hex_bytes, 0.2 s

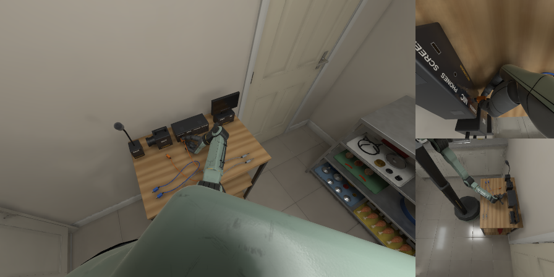R -144 789 584, -93 8 37, -2 97 -26, 0, tips 18 46 147, 22 70 149, 8 54 76, -14 52 68. Base. Head -71 53. Camera 1694, 0 80 60, 100 0 0

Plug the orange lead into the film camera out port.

8187E582D7FE7EA889FFF800800800800800800800800800800800800800800800800800
